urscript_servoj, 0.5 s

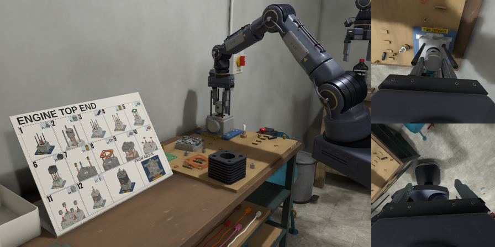R joints -14 5 20 100 -18 88 36, 341 -125 1209, 0 0 -100, 0 -100 0, 110. L joints 5 41 -22 68 -5 66 107, 550 404 1006, 0 0 -100, 80 60 0, 46. Torso joints 577. Base. Camera -724 959 1298, 92 -28 -27, -29 -96 0
servoj([-0.2439, 0.0857, 0.3437, 1.7373, -0.3181, 1.5277, 0.6364]) # right
rq_move(0) # right
servoj([0.0952, 0.7184, -0.3829, 1.1879, -0.0839, 1.1451, 1.8662]) # left
rq_move(148) # left
set_torso([0.577])
set_base([0.000, 0.000, 0.0000])

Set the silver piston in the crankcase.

servoj([0.0981, 0.7245, -0.3826, 1.1963, -0.0821, 1.1284, 1.8659]) # left
rq_move(111) # left
set_base([0.000, 0.000, -0.0002])
